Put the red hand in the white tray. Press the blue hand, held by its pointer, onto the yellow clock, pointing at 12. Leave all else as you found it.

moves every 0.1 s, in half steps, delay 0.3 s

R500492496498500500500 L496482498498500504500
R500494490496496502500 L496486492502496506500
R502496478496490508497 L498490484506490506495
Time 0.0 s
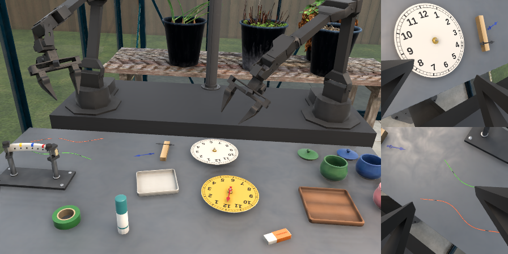C528 R408600484535587466423507436066 L534614485444579475422460547066

R504492462494482514500 L500494470514482510500
R505484448492472522497 L500494458522474514496
R509476438490464526500 L498492452528468516500
R513472432488458528500 L497490448532466518497
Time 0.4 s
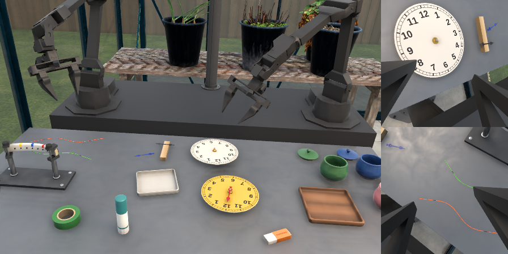C528 R408600483534588467425504433063 L534614484444579475421457543061

R517472428486456530500 L495488446534464518500
R519472426486456530496 L495488444534464518496
R523474424484458530500 L497488444534464518500
R527474424484458528497 L497486444534464518496
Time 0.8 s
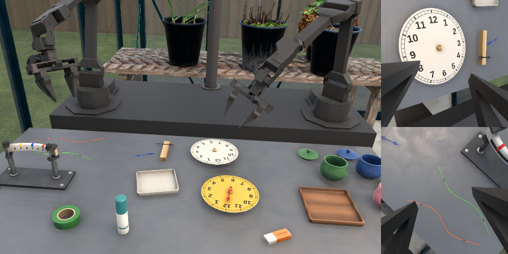C528 R409598475529591469438493422060 L535615478443579478419447524054

R531476426484456528500 L497486444534464518500
R535476426484456528500 L497484444536464518497
R541478428484456528500 L497486444536464516500
R547480428484456528496 L497486444536464516496
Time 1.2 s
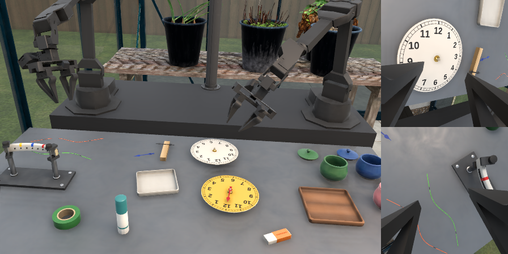C528 R413595463521593469463478410053 L535615470440578483422438495046

R551482427482456528500 L497486444536464514500
R555482427482456528500 L497486444534464514497
R559484429482456528500 L499486444534464514500
R565486431482456526495 L499486444534466514496
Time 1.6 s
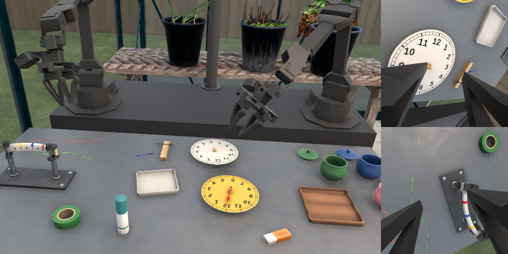C528 R419593454515593468486470406049 L535615463438577486428437470039

R569488433480456526500 L499486444536466514500
R573490433480458526500 L499486446536466514496
R577490435480458526500 L499484446536466514500
R581490437480456526496 L499484446536466512497
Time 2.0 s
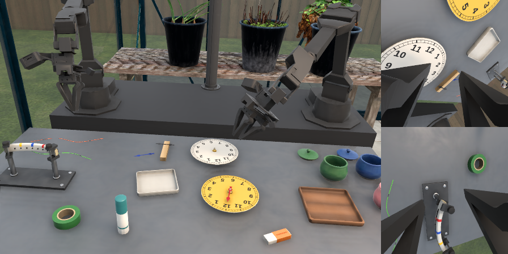C528 R428593443509592463517462409044 L536615455435576490442443443032

R587490439480456524500 L499484446536466512500
R589492443478456524500 L497484444536468512496
R595494447478456524500 L497484444536468512500
R599496449478456524495 L497484444538468510497
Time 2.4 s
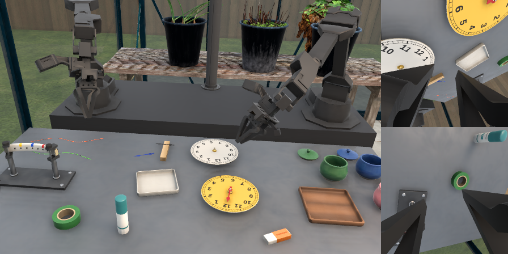C528 R440594434505590457543459419040 L536615447433574493457454422025

R604498453478456524500 L499484446538468510500
R606500457478456524500 L499482446538468510496
R610500463476456524500 L501482446536468510500
R612502469476456522496 L501480444536468508496
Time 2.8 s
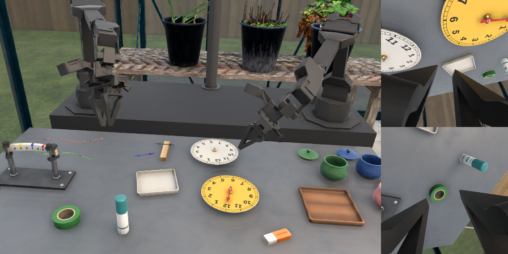C528 R454595427504587450565460436035 L536615440431573497474472408018

R616502475476456522500 L501480444536470508500
R618504481476456522500 L501480444538470508500
R620508485476456522500 L503482444538470508500
R620510489474458522495 L501482444538470508497
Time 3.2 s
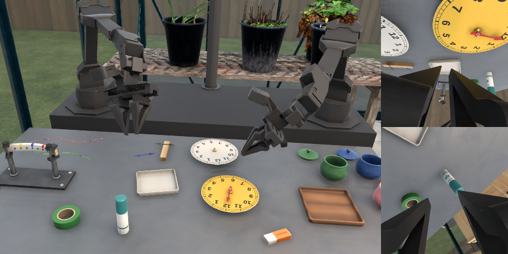C528 R468598423505582444581464454031 L537615433429571500490490401010

R622510493474458520500 L501482446538470506500
R624510499474458520500 L499482446538470506495
R626512507472456520500 L497488448536472506500
R630514515472456520496 L494500450534474506500
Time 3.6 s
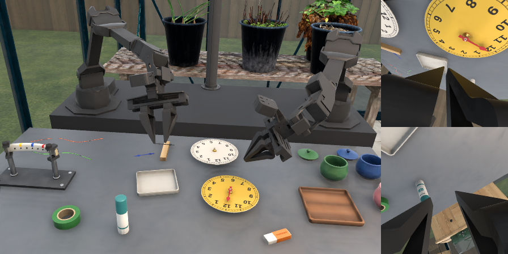C528 R487603421508576436594473481026 L537615424427569504509515402004

R630516523472456520500 L482518462526480506500
R630518529472456520500 L468538476516486504500
R626524527472460520500 L462544490
R620530521472462518500 L462536498
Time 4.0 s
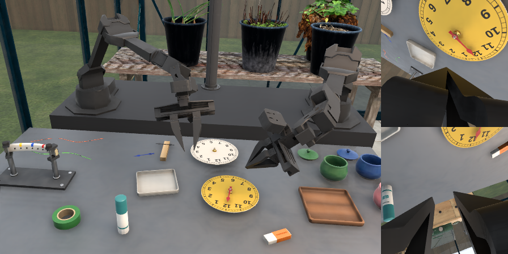C528 R503608422514570430599483502022 L537616418426567507522533408000

R598540503478470512500 L470516500
R568550483484482506497
R538546472490492502497 L488484496
R522534470
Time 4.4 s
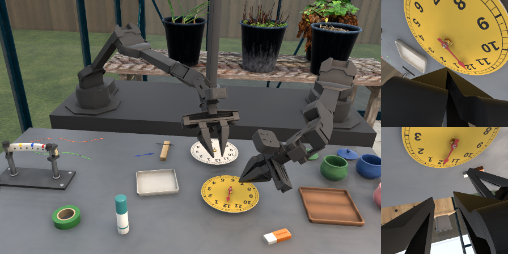C528 R523617426522563426596498526022 L532627417426567508526539412000

R514514476494498498500
hold
hold
hold
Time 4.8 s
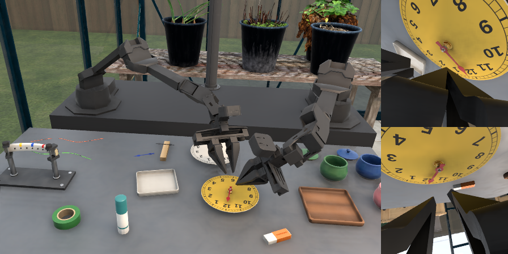C528 R528626424523562425595501530019 L532628417426567508526539412000

R504474490 L492480494
R504482486496500494500 L492492494
R506492480498502492500 L490504494
R506500478498502490500 L488514494494502504500
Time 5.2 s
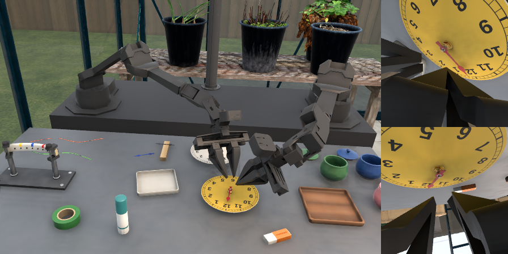C528 R528628423523562425595501530019 L532628417426567508526539412000

R504502476500504488500 L488520494
R504500478 L490518494
R504496478498504490500 L490512494
R504494482498502490500 L490506496
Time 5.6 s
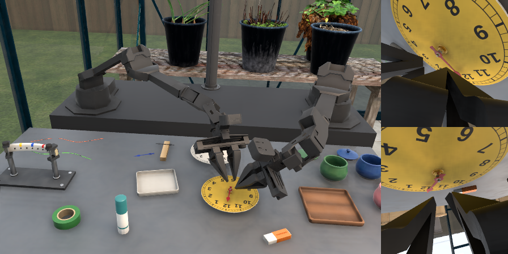C528 R529630421523562425596499529019 L531631416426567508525539411000

R504492484 L492502496496502504500
R504486488498502492500
L494498498
hold
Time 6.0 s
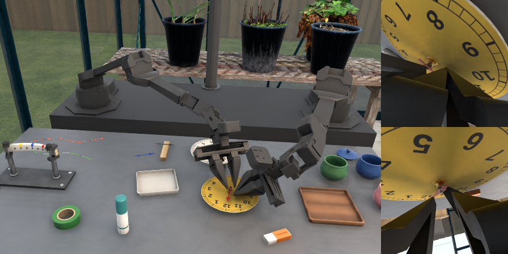C528 R529634419524562425596496528019 L531636416425566508525538411000

R502474492
hold
hold
R502476494
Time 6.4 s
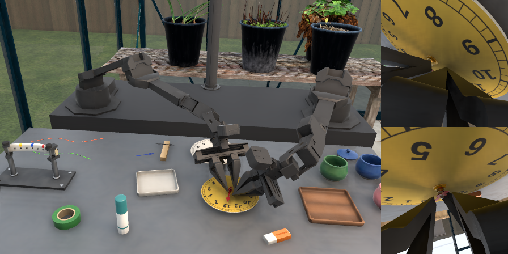C528 R529635419525562426596494527019 L530636416425565508524538411000

R502478498498500498495
hold
R502478498498500498495
hold
R502478498498500498497
hold
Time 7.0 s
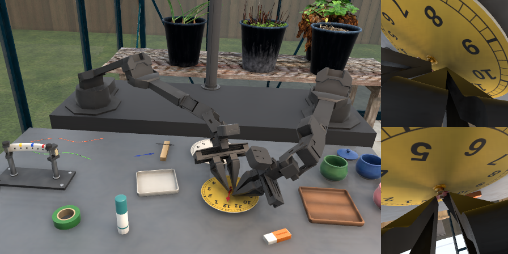C528 R529635419525562426596494527010 L530636416425565508524538411000

R502474498
R504454496496500496500
R506434494494502494500
R506428492
R508424492
R510426492
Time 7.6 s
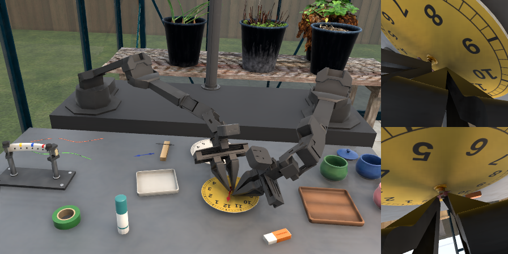C528 R529635419524562426596495527010 L530636416425565508524538411000

R510432494
R510436494
R508440496
R508442496
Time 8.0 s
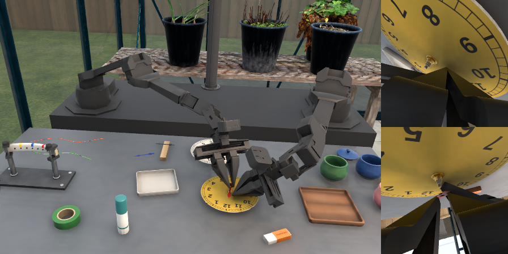C528 R529632418524562425596495526010 L530636416425565508524538411000

R508444496
hold
hold
hold
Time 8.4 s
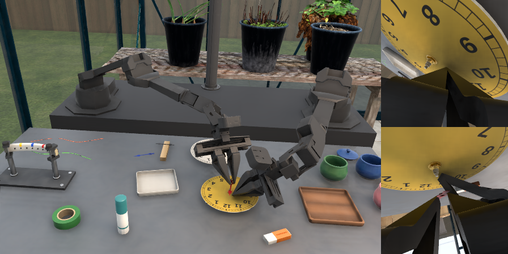C528 R529628418524562425596494526010 L530636416425565508524538411000

hold
R504424504494500492500 L496482498496502500500
R498388510492498490500 L494468494
R480376514494488494500 L494456494
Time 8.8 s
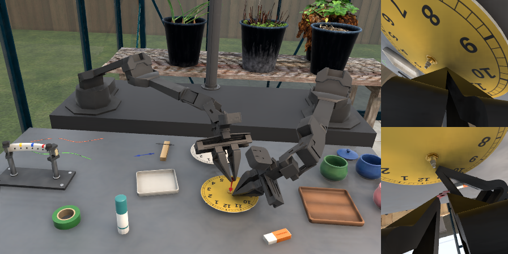C528 R529627418524562425596494526010 L530636416425565508524538411000

R462364514494474496500 L494442492496500504500
R442384515498462500500 L506416492492500506500
R428414513502458500500 L516386494488500506500
R426432513502458500500 L516360508484498506500
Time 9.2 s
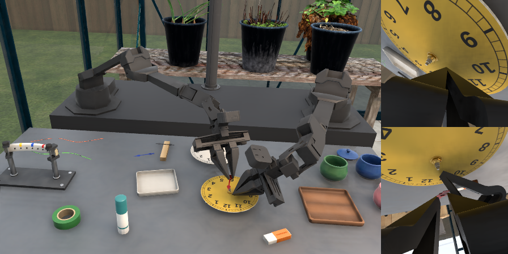C528 R527623421527564428595496532010 L530634416425566508524538411000

R430438513502462496500 L502340528480498508510
R436440511500464494500 L471358554476498506507
R440440509498466492500 L439388579474498506500
R444440507498466492500 L415414595474500504500
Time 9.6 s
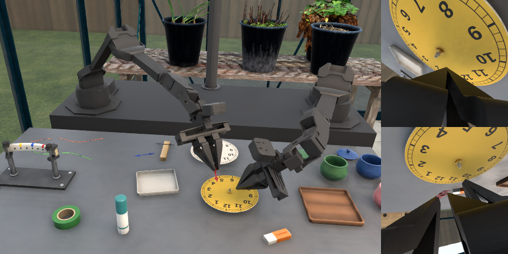C528 R518622423538569438586499551010 L532628417426567508524538411000

R444442507496468490500 L407426601474500504505
R444444509496466490500 L407428601476498504500
R442446511496464490500 L409426599476496504500
R438448513496462488500 L409422599476496506500
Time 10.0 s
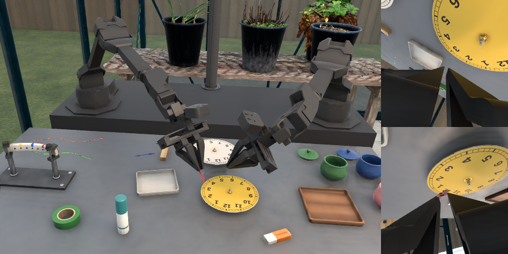C528 R508624426548572450573498569010 L525620428426567501526530408004

R432448513494458486500 L407420601476496508503
R430448513492456482500 L405420603476498508500
R428452513490456480500 L405424605476498506500
R428468517492456480500 L405440605478500504500
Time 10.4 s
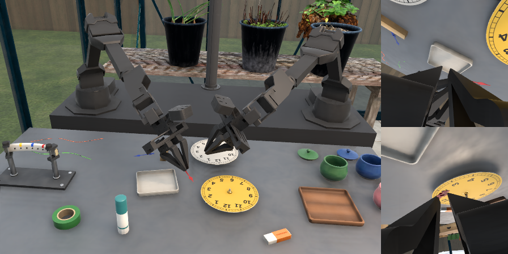C528 R498626429560572465553496585010 L509619445428569494528521406011

R430486519494458480500 L403456603478500502503
R440498517494464480500 L401464595478500504500
R450512512494472484500 L399470583480500504500
R466526508 L405492563484502504500
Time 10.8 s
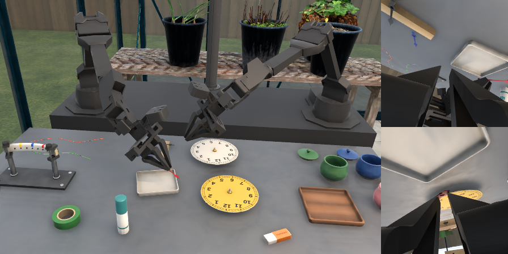C528 R488627432571567479532495595010 L497618459429569488530514406014

R480528502498492494500 L414516539488502502500
R492516500 L426526515
R498506498 L434532501
L442534493
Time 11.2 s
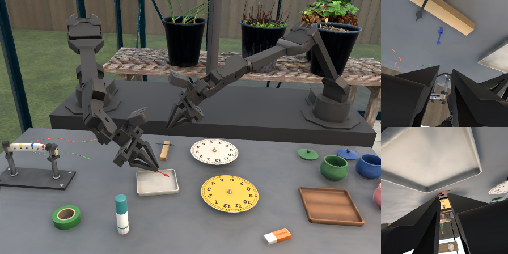C528 R481630434578562489517496598010 L483618471430569482530506405014

L446532491
L454524490
L462514492
hold
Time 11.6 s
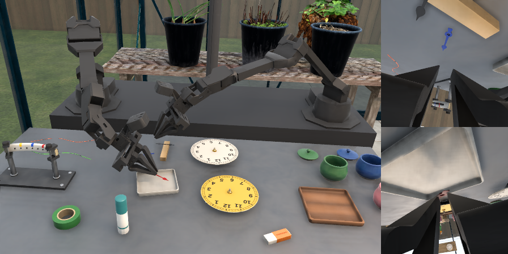C528 R480632434578561490516496599010 L473627472430569481530504405014

hold
hold
hold
R500500498 L488482500
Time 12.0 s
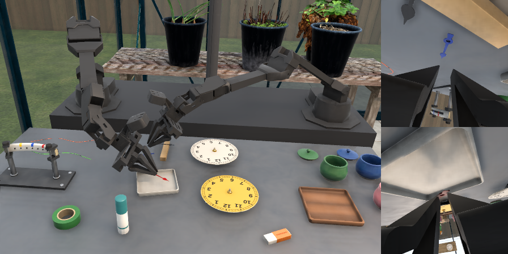C528 R480632434578561490516496599010 L469632471430569481530504405014

R500510498500500496500 L486490500
R500518498 L486496500
R498520498500502496500 L486496500
R498518498 L486492500498500506500
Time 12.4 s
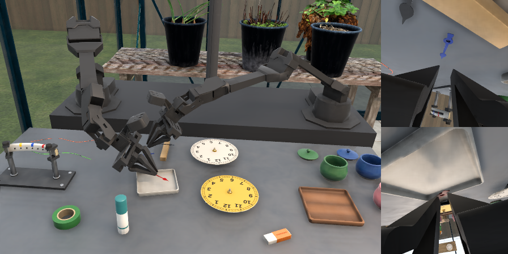C528 R480633434578561490516496599010 L469632471430569481530504405014

R498514498500502498512 L486490500
R498508498 L486488500
L486486500
R498496496498502498500
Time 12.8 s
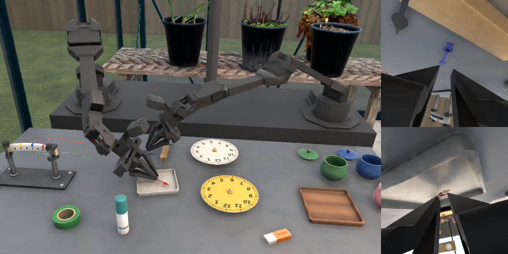C528 R480637435579560490515496599010 L468636471430569481530504405014

hold
hold
hold
hold
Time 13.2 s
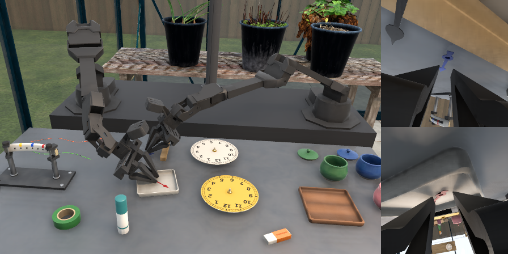C528 R480638435579560490515495599022 L468638471430569481529504405014

hold
R502476482496502498500 L490474500498500506495
R506458470494502498500 L490476502
R508446464 L490478502
R506438468 L490480504
R496428484494500496500 L492484502
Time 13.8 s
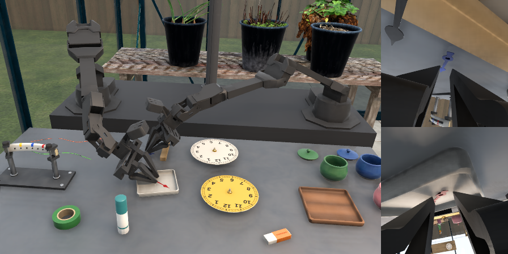C528 R481638435579560490516495599022 L468638471430569481529504405008

R482414500492500498503 L492488502
R456404514492504506500 L494492502
R432398525494508518500 L494494500
R418414529498512528500 L494490500
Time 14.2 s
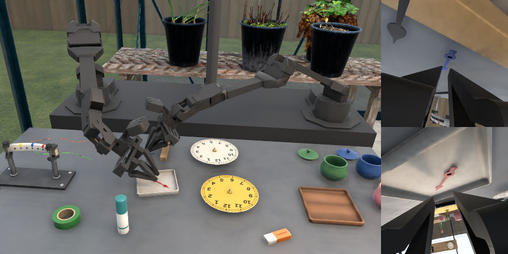C528 R480634432579560490516494599025 L467638471429568481529504404008

R412434527500514534504
R410448523500516538500
R412454521498516538500 L494480500
R420456517496514536500
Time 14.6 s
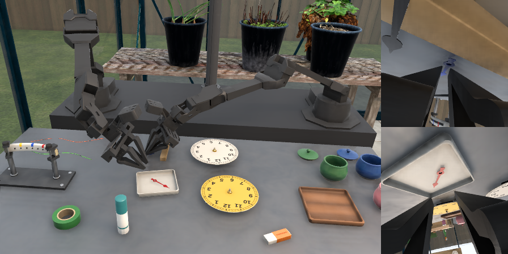C528 R471627437572569489521493598028 L467639471430568481530504405008

R430456513496512530500
R446458507494510522500
R462458502494508514500
R476460500492504508500
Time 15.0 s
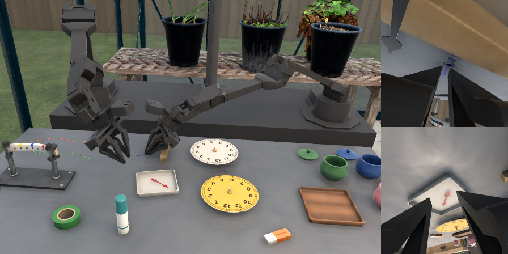C528 R459626441555583488529494595029 L467639471429568481530504405008

hold
hold
hold
L496478500498502502500
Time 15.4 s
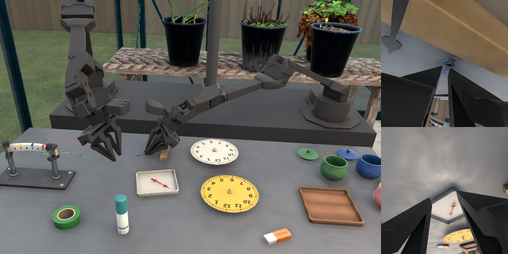C528 R453626442547588488533496594029 L467639471429568481530504405008

hold
L498480502498502500500
L502484502498502498500
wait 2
L500480502
L498478502
L500480502
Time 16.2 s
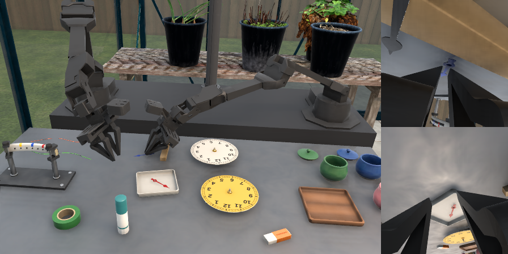C528 R452626442546588488533496594029 L467639471430568481529503404008

L500482502500502498500
L500482502
hold
hold
L498482500498500502503
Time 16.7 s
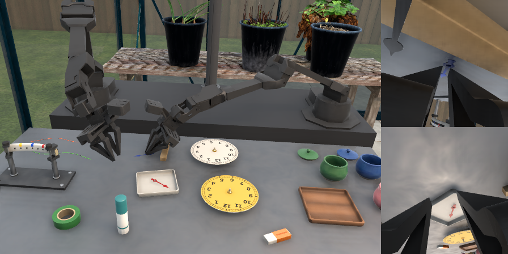C528 R452626442546588488533496594029 L468639471431570481529503404008

L498484500500502500492
hold
L498484502
hold
hold
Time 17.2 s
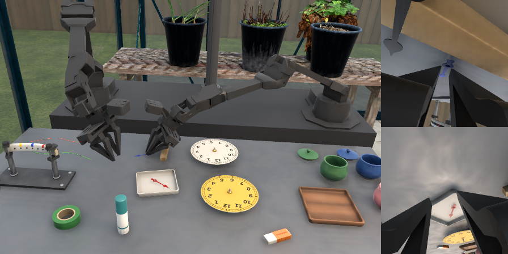C528 R452626442546588488533496594029 L468639472431570482528503404000

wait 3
L494478496498500504500
L492472496496500506500
L492470496
L492470496496500506510
hold
L492472496498500506500
hold
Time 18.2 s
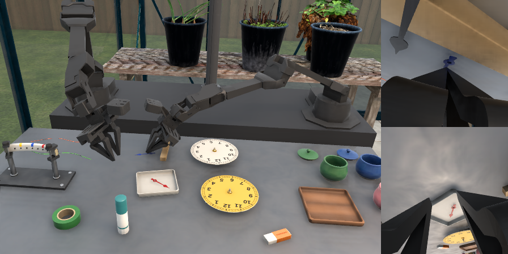C528 R452626442546588488533496594029 L468639472431571482528503404000

hold
hold
R500460492 L492474496
L492476496
L494480498498500504500
L494480498
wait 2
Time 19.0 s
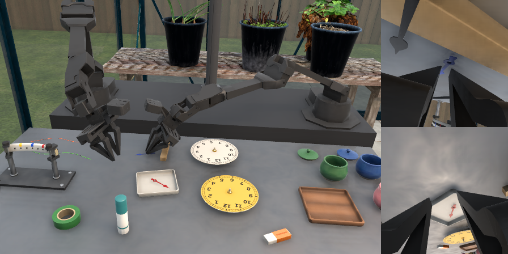C528 R452626442546588488533496594029 L468639472431571482528503404010

L494484498
L494490498
hold
L496488500500500502500
L496488500
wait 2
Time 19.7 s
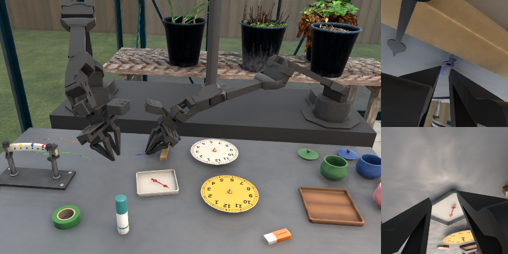C528 R452626442546588488533496594029 L468639472431570482528503404010

L496488500500500502503
R500460492 L496488500500500502503
L496488500500500502503
L496488500500500502495
hold
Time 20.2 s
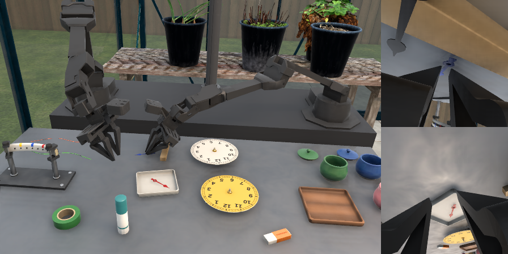C528 R452626442546588488533496594029 L468639472431570482528503404013

L496488498
hold
hold
hold
